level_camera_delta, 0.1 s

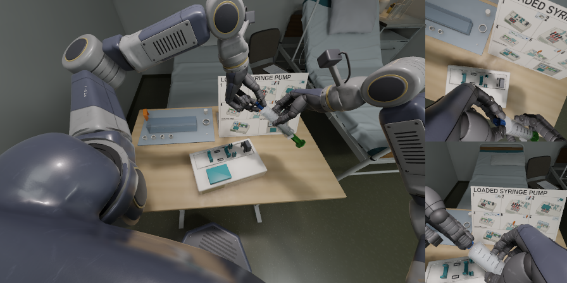R 190 326 324, -56 82 -7, 13 17 98, 25, tips 14 25 124, 20 65 125, 4 65 125, -13 63 122, -28 62 109. L 134 290 342, 77 57 -30, 46 -81 -37, 6, tips 15 -34 125, 24 -54 126, 7 -56 125, -10 -40 65, -22 -39 59. Base. Head 26 54. Camera 1495, 0 81 58, 100 0 0

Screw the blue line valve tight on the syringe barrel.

R500500500500500500485t501527491i500486496m501492497r500496499 L499501500519514493494t502478492i497511495m499509495r500500497l501500497 B500500500
